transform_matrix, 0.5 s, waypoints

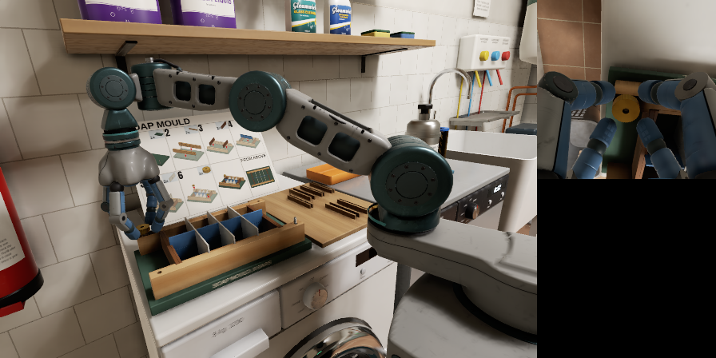R 582 366 84, 0 0 -100, -70 -71 0, 38, tips 0 -28 157, 29 0 158, 0 29 158, -29 0 158. Base. Camera 7 466 327, 76 -57 -30, -61 -79 -7
matrix: 0.712 -0.703 0.003 0.582 -0.703 -0.712 -0.003 0.366 0.004 0.000 -1.000 0.084; gripper: 0.038; thumb: 0.000 -0.028 0.157; index: 0.029 0.000 0.158; middle: 0.000 0.029 0.158; ring: -0.029 0.000 0.158
base: 0.000 0.000 0.000

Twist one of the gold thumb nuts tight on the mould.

matrix: 0.709 -0.706 0.002 0.582 -0.706 -0.709 -0.004 0.366 0.004 0.001 -1.000 0.084; gripper: 0.026; thumb: 0.000 -0.021 0.156; index: 0.019 0.000 0.155; middle: 0.000 0.019 0.155; ring: -0.020 0.000 0.155
